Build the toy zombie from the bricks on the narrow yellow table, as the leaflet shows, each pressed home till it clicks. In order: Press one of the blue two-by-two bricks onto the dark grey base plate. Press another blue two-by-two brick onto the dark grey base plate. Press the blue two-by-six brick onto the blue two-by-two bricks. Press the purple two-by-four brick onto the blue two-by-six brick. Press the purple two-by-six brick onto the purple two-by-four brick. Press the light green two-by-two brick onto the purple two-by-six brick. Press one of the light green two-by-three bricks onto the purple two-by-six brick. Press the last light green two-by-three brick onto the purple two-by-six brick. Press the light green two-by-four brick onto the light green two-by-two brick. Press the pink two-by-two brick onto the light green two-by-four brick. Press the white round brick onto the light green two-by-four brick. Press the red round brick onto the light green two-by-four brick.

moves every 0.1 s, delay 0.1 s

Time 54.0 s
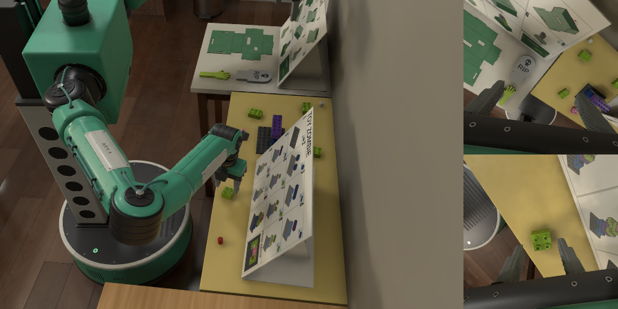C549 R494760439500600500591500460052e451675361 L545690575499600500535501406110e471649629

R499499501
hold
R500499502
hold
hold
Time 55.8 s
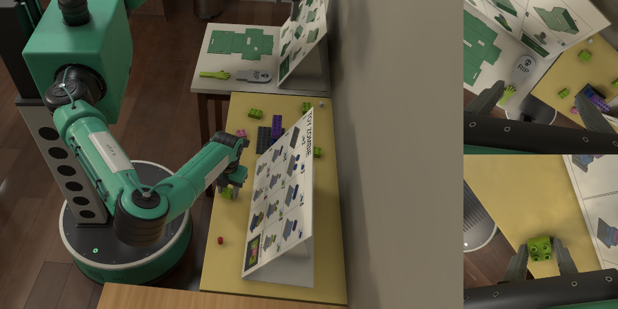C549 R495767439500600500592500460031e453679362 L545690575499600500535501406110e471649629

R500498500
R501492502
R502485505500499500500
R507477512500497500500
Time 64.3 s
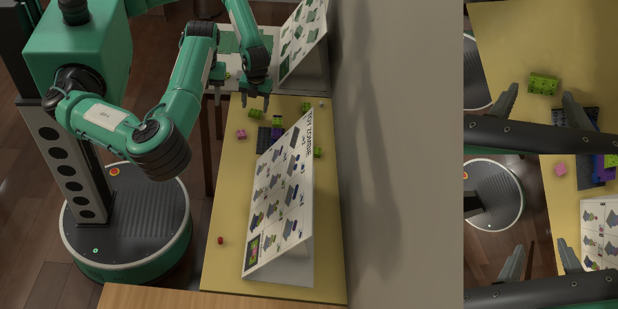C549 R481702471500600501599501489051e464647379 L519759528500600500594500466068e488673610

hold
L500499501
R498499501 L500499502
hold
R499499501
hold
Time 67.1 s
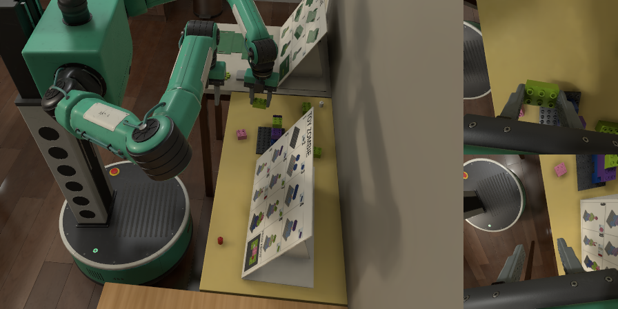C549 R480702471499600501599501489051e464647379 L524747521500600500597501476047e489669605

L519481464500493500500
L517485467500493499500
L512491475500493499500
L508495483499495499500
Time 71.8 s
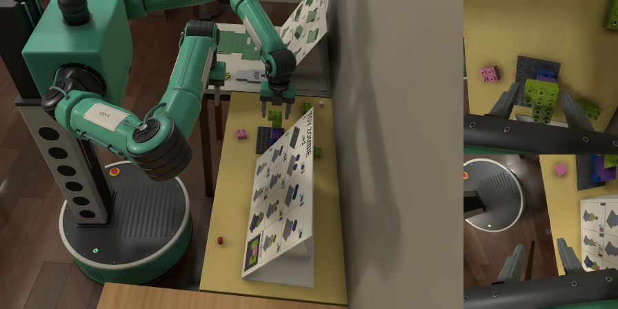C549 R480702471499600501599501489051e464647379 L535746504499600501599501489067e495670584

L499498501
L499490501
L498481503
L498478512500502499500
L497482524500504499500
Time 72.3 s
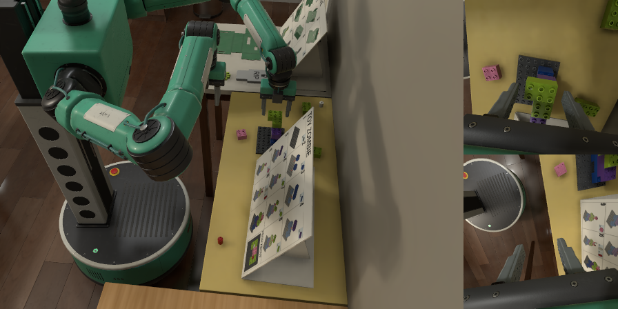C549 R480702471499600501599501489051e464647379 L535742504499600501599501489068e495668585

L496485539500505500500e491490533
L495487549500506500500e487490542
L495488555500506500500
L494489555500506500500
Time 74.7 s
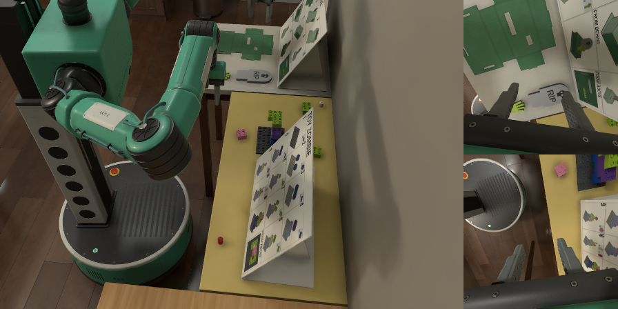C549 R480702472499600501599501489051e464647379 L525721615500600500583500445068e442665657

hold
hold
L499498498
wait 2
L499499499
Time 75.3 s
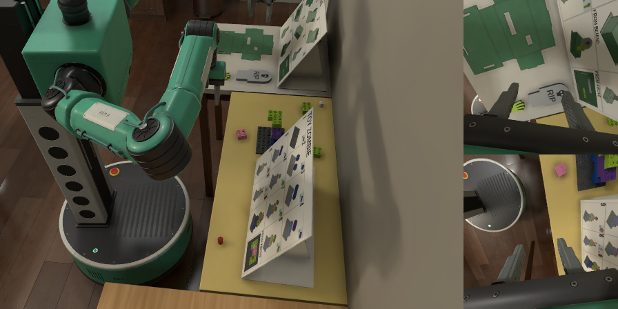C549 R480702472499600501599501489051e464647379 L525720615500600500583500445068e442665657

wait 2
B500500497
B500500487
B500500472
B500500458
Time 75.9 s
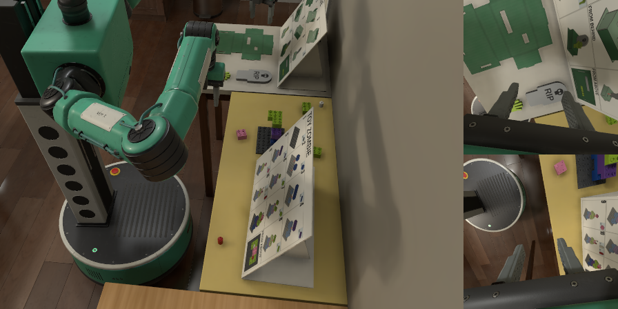C549 R479702470499600501599501487051e463647378 L528721611500600500582500443068e445665656

B500500446
B500500436
B500500429
B500500425
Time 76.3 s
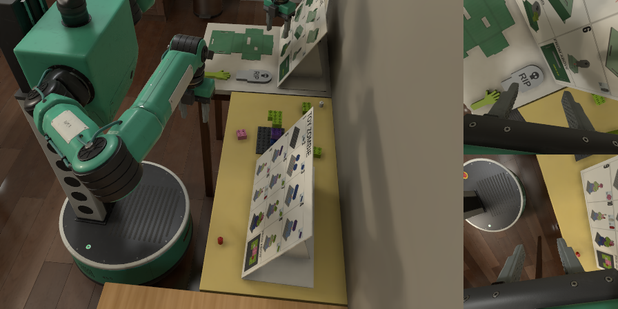C549 R472702453500600501596501471051e442647367 L543721585500600500571500430068e466665645

B500500425
B500500427
B500500433
B500500442
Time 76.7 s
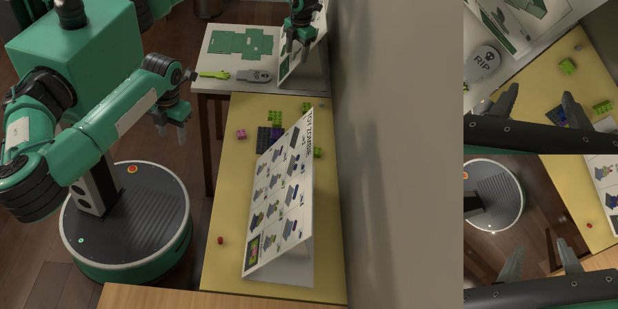C549 R458702434500600501587501451051e411647356 L556720548500600500555500416068e494665623

B500500453
B500500466
B500500481
hold
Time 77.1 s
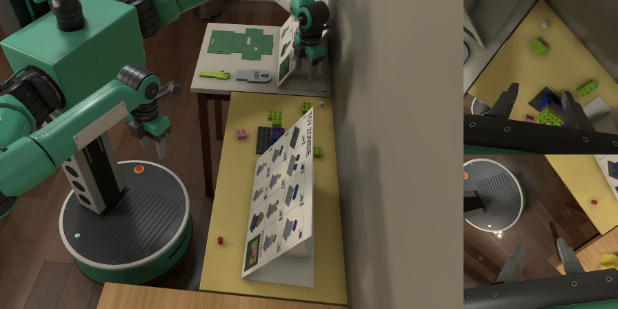C549 R448702425500600501580501440051e389647353 L559720526500600500544500410068e509665605

hold
hold
hold
hold
L500505502500503500500
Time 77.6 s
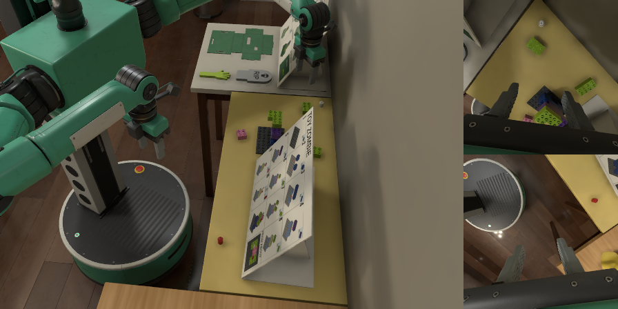C549 R448702425500600501580501440051e387647353 L560720525500600500544500410068e510665604

L502514504500507500500
L504524507500510500500
L506532508500512500500
L508538510500513499500
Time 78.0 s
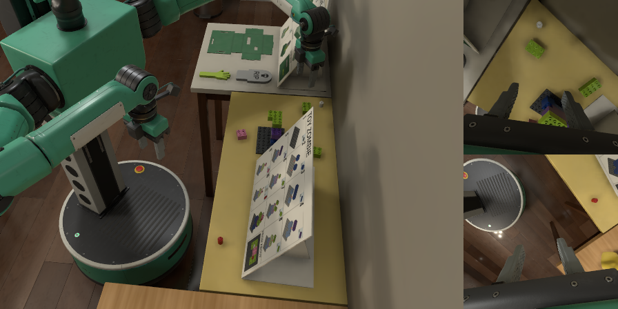C549 R448702425500600501580501440051e387647353 L561726527500600500536500407068e510667605

L508541511500513499500
L508543512500512500500e501511500
L508542512500512500500
L507537510500513499500
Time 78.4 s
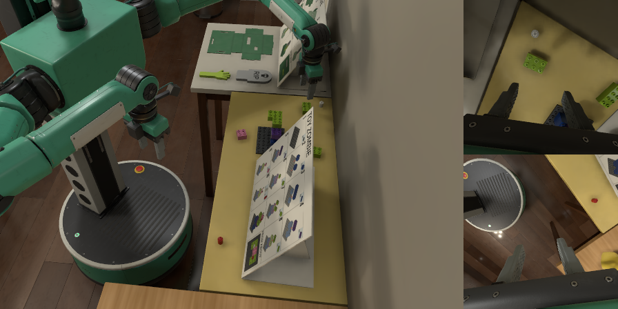C549 R448702425500600501580501440051e387647353 L564744531500600500518500402068e510673605

L505531508500513499500
L504522506500511499500
L502513504500508500500
L500505501500504500500
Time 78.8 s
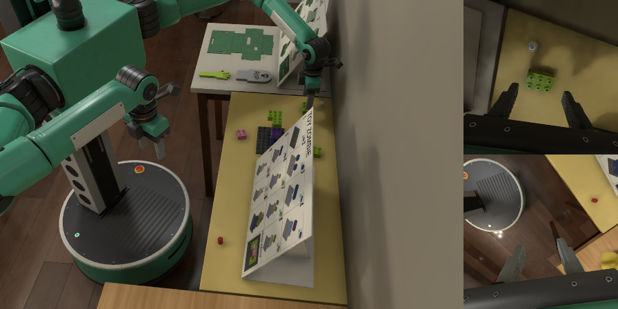C549 R448702425500600501580501440051e387647353 L567757535500600500500500400068e511677605

L499500500
hold
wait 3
L499498499
hold
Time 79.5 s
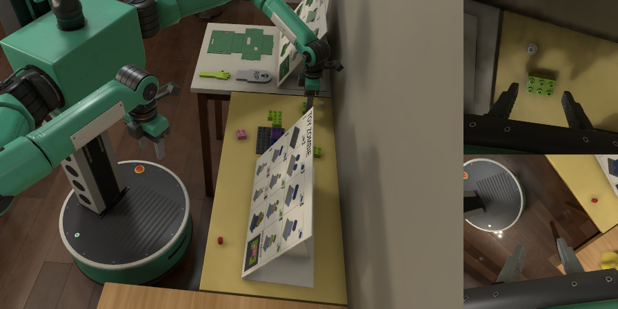C549 R448702425500600501580501440051e387647353 L568759535500600500496500400068e511678605

hold
hold
L500508500500502499500
L500517500500503499500
L500518500
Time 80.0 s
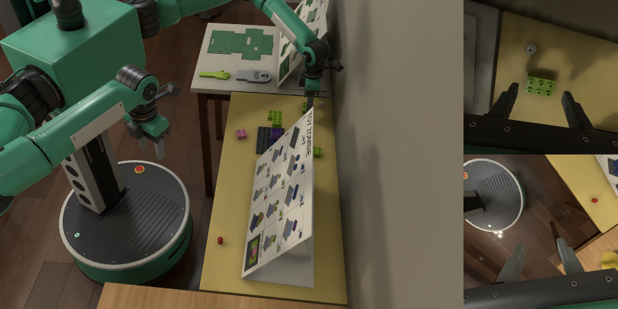C549 R448702425500600501580501440051e387647353 L568760535500600500495500400068e511678604

L499513500500501500500
L499506500
hold
hold
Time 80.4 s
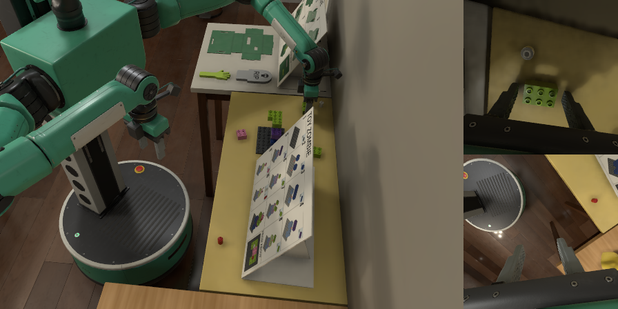C549 R448702425500600501580501440051e387647353 L568767535500600500493500400068e512680603

hold
L499499500500500500460
L499499500500500500460
L499499500500500500460
L499499500500500500490
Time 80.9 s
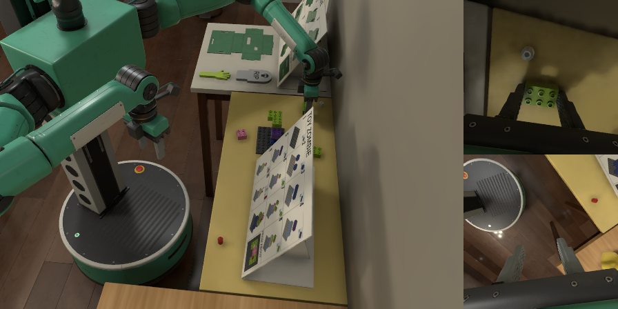C549 R448702425500600501580501440051e387647353 L568766535500600500493500400047e512680603

L499496500500500500490
L498492499500500499490
L497485498500496499500
L496478496500488500500e500491499
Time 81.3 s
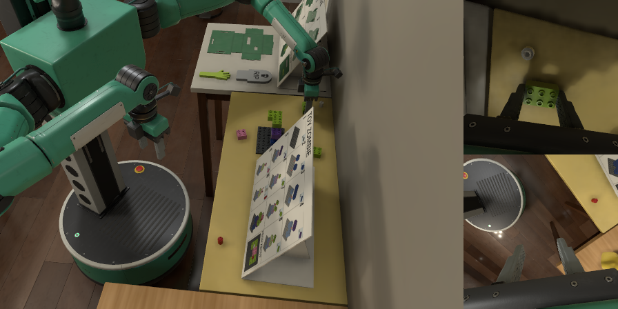C549 R448702425500600501580501440051e387647353 L568765535500600500493500400047e512680603

L494473493500482501500e501490498
L491470488500480500500e501491498
L488471485500480500500e502491496
L485473482500481500500
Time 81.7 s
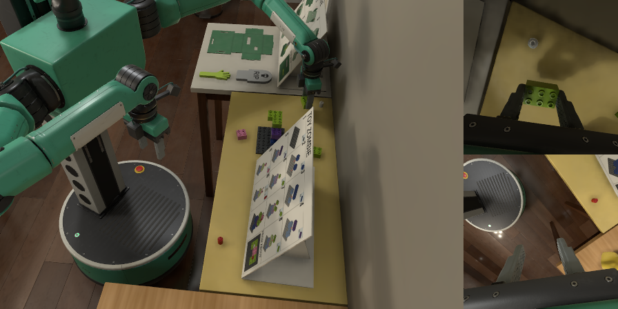C549 R448702425500600501580501440051e387647353 L566755532501600500516500401047e511676604

L484476479500481501500
L483478478500481501500
L482480477500480500500
L482481476500480500500
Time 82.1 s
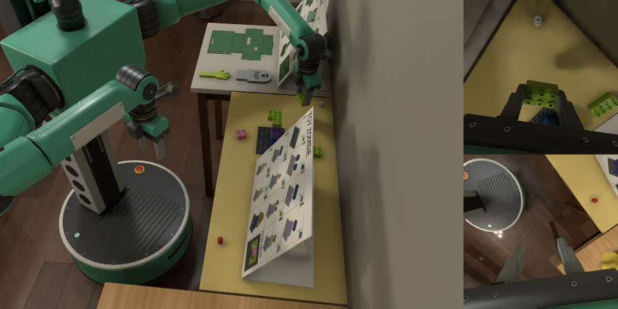C549 R448702425500600501580501440051e387647353 L560745524500600500543500410047e512673602

L481483475500480500500
L480485474500481500500e507491485
L480488473499481500500e507491484
L480490473499480501500
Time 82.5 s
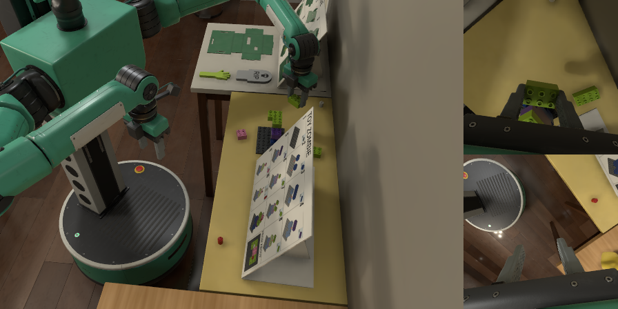C549 R448702425500600501580501440051e387647353 L553739514501600501567500426047e514670597

L479494473500480501500
L479495472500481500500
L478498472500481500500
L478500472499480500500
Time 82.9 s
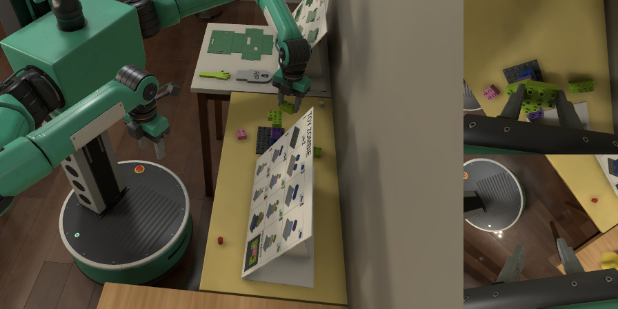C549 R448702425500600501580501440051e387647353 L544736502500600501585500447047e517667590

L479501474499480500500e507495478
L482502476500480500500
L485502481500482500500
L490503487500485500500
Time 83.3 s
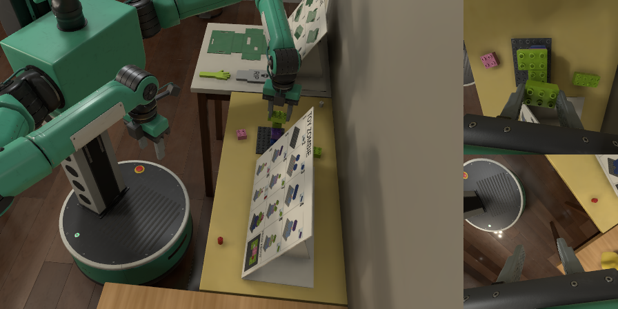C549 R448702425500600501580501440051e387647353 L536736491500600500597500474047e520665581

L494504493499490500500
L497504497500495500500
L498503500
L499502501
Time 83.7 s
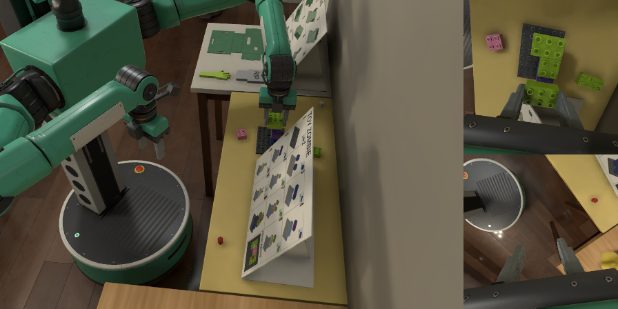C549 R448702425500600501580501440051e387647353 L534738487500600500599500490047e521666578

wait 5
L499499501
hold
hold
hold
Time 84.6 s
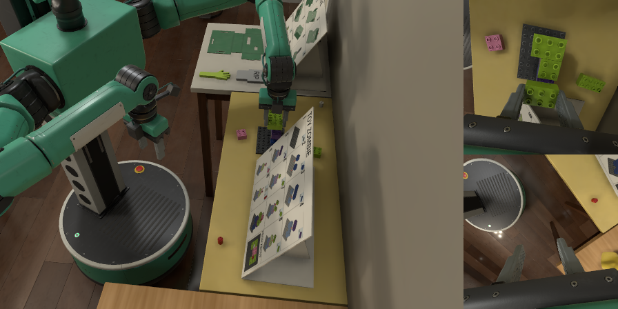C549 R448702425500600501580501440051e387647353 L534739487500600501599500490047e522666578

L499502501
L499505502
L499508502
L499508501
L499508501
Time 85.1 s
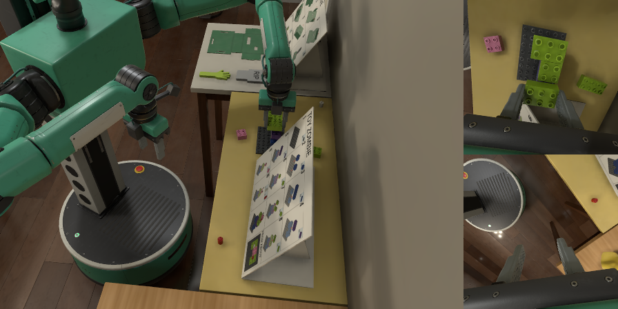C549 R448702425500600501580501440051e387647353 L533741488500600501599500490047e522667578

L499507501
L500505501
L500503501
hold
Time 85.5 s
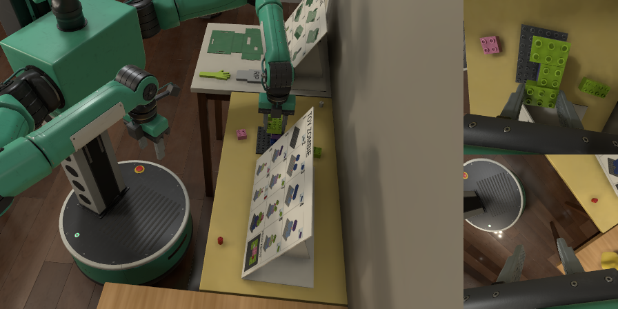C549 R448702425500600501580501440051e387647353 L534745488500600501599500490047e522669578

L498500501
hold
L498500500
L499501500
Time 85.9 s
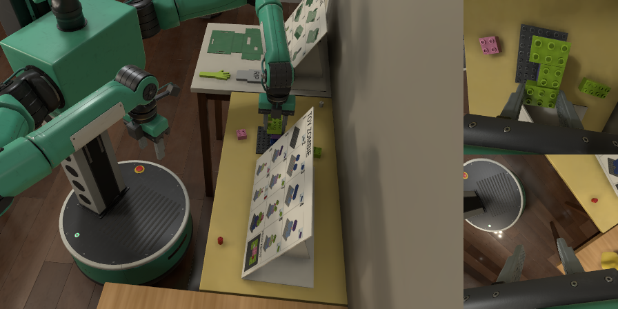C549 R448702425500600501580501440051e387647353 L533745488501600501599500490047e522669578

L499503500
L499505501
L499508501
L499509501
L499509501501500501500
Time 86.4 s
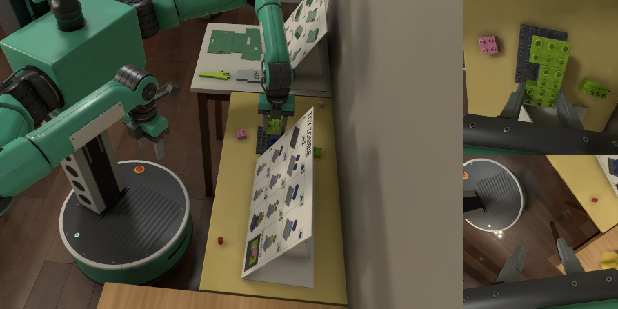C549 R448702425500600501580501440051e387647353 L533746488501600500599499490047e522669578

hold
L499508501
L499503501
L499499501
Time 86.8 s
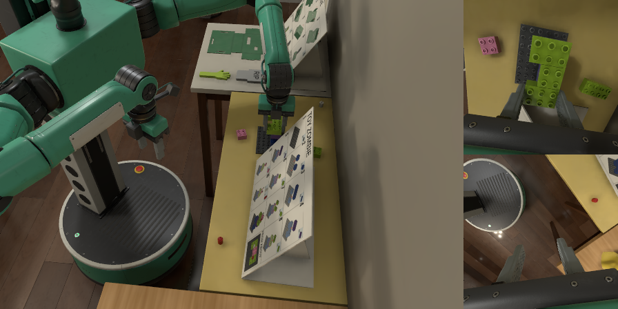C549 R448702425500600501580501440051e387647353 L533746488500600501599500490047e522669577

L499498501
hold
hold
hold
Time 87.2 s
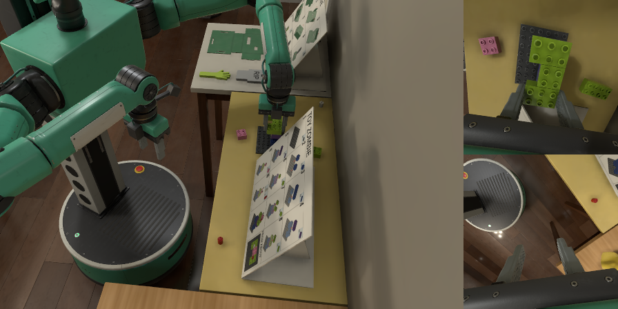C549 R448702425500600501580501440051e387647353 L533746488500600501599500490047e522669578

hold
L499498500500500500510
hold
hold
hold
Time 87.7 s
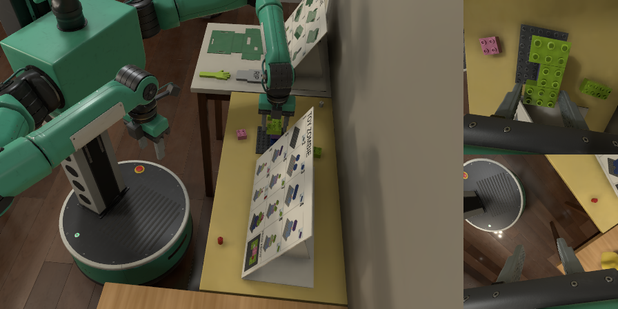C549 R448702425500600501580501440051e387647353 L533745488500600501599500490056e522669578

L500496500
L500487500
L499481500e499490499
L499482500
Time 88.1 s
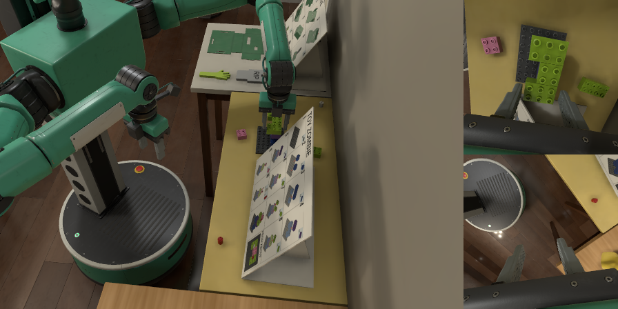C549 R448702425500600501580501440051e387647353 L534742488500600501599500490057e522668578

L501486501500503500500
L506487501500510500500
L511489501500516500500
L514493500500518499500
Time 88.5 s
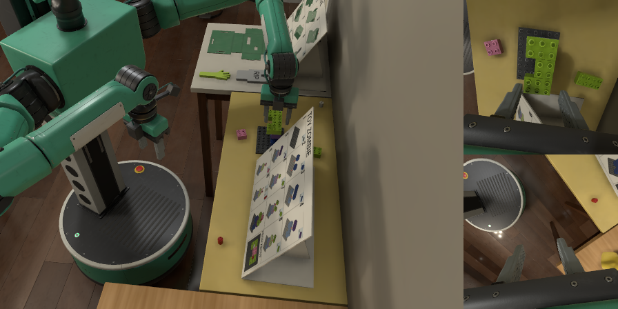C549 R448702425500600501580501440051e387647353 L535736488500600501598500480057e521665578

L516497500500518499500
L517501500500519500500
L517503500500519500500
L517504500500518500500
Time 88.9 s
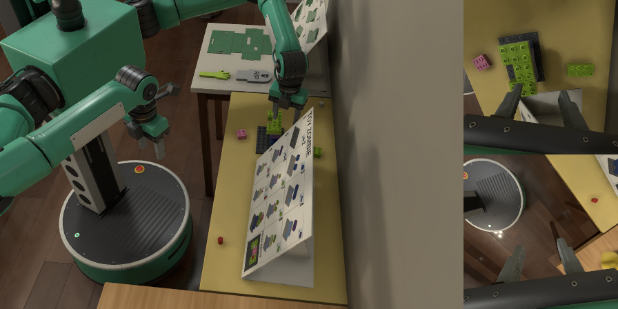C549 R448702425500600501580501440051e387647353 L543736488500600501589500455057e522666578

L516505500500518499500
L515507500500518499500e502503493
L515508499500518500500e502503493
L515508498500518500500e502505493
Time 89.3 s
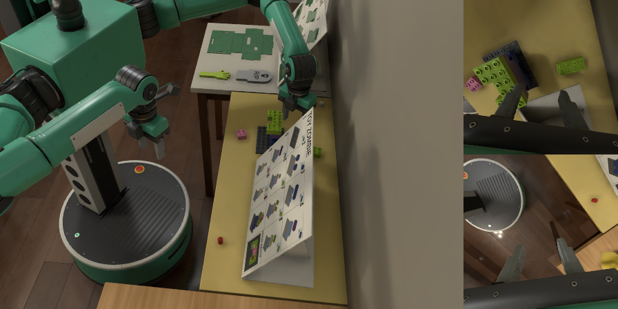C549 R448702425500600501580501440051e387647353 L550739488500600501574500433057e522668576

L514509498499519500500e503507491
L513510498499519499500
L512510497500518499500
L511512496500518499500
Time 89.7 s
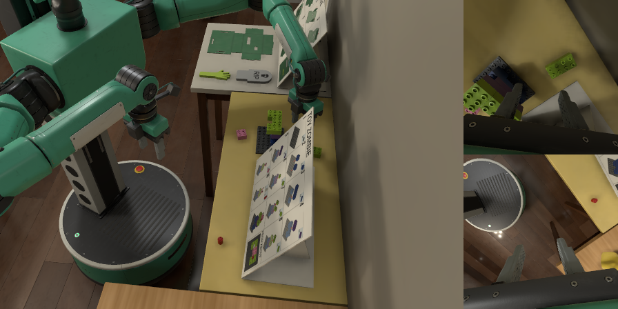C549 R448702425500600501580501440051e387647353 L556743487500600500553500415057e523670573

L511512495500518500500
L510513496500518500500
L510513496500518500500
L509513496500519499500
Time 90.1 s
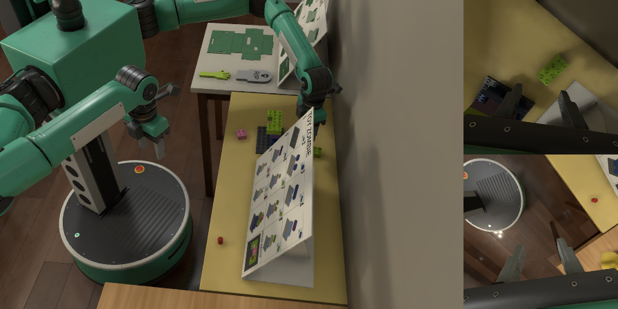C549 R448702425500600501580501440051e387647353 L561749485500600500529500404057e524673569

L508513495500519499500
L508513495500518500500
L507514495500518500500
L506512495500518499500
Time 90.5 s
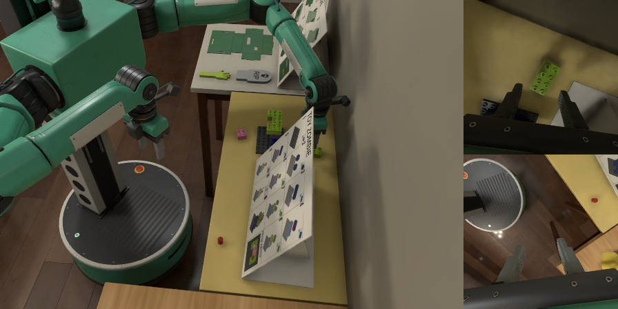C549 R448702425500600501580501440051e387647353 L565755483500600500502500400057e525677565

L504509496500517499500
L502506498500515500500
L501503499500511500500
L500501500500506500500
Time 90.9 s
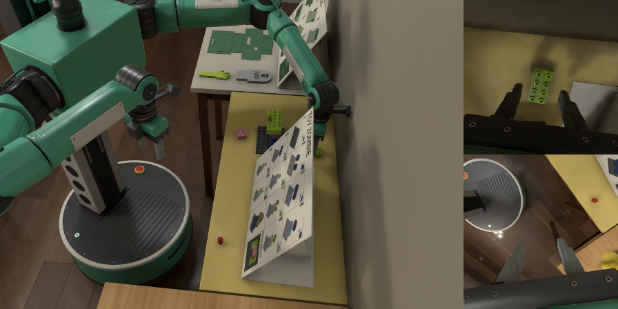C549 R448702425500600501580501440051e387647353 L566759482500600500479500402057e525680562

L499499500
hold
hold
L499508501e500502497
L498517502500501500500e500506496
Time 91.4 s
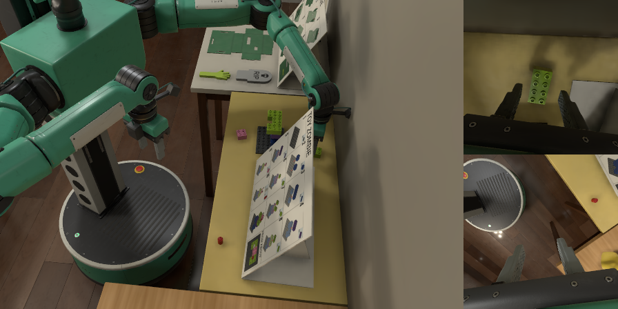C549 R448702425500600501580501440051e387647353 L566759482500600500475500403057e525680562

L498519502
L499514501
L499507500
L499501500
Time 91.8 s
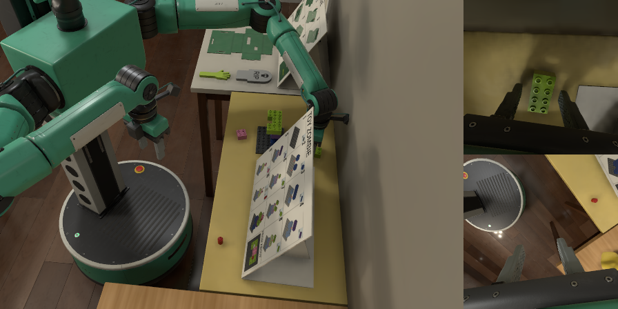C549 R448702425500600501580501440051e387647353 L566766482500600500474500403057e525683561

hold
hold
L499499500499500499460
L499499500499500499460
L499499501500500500460
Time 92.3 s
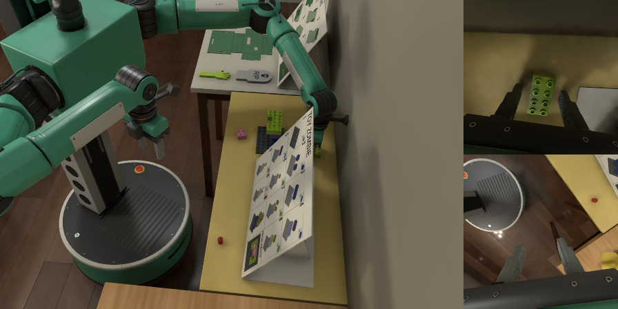C549 R448702425500600501580501440051e387647353 L566767482500600500474500403052e525683561

L499499501500500500469
hold
L499499500500500500500
L499497500
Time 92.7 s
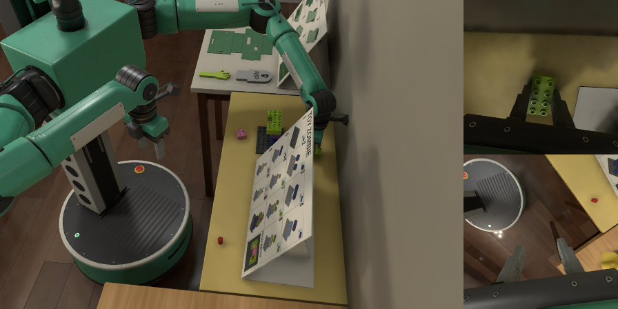C549 R448702425500600501580501440051e387647353 L566767482500600500474500403031e525683561

L499494501
L499489502500496500500
L499485503500489500500
L498482506500484500500
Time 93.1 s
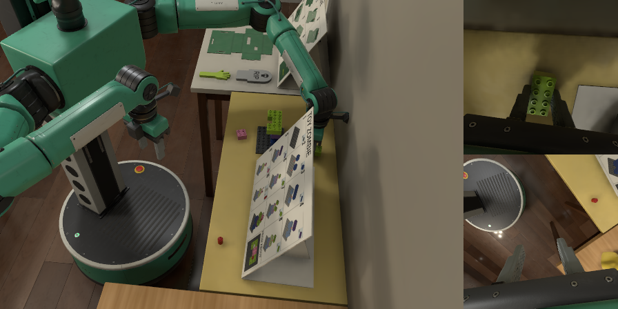C549 R448702425500600501580501440051e387647353 L566764482500600500478500402031e525682562

L496480509500482500500
L495481512500481500500
L495482515500481501500
L493484516500482501500
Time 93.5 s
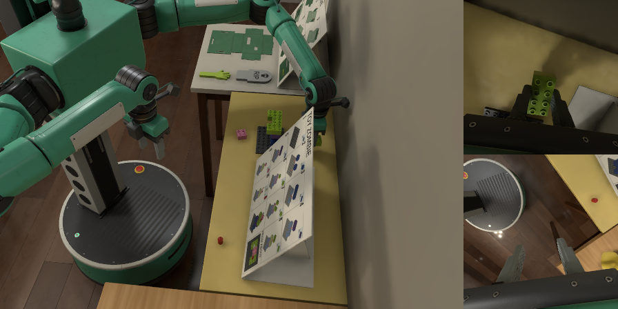C549 R448702425500600501580501440051e387647353 L565756486501600500505500400031e525678567

L492485517500482500500
L490484515500481500500
L488484512500481500500e497491512
L487483509500482500500e497489510
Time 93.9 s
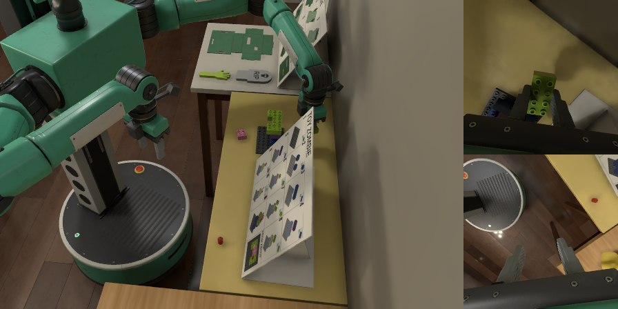C549 R448702425500600501580501440051e387647353 L562750493500600500532500405031e523675575

L485483507500482501500
L484482506500481501500
L483483504500481500500
L483483503500482500500
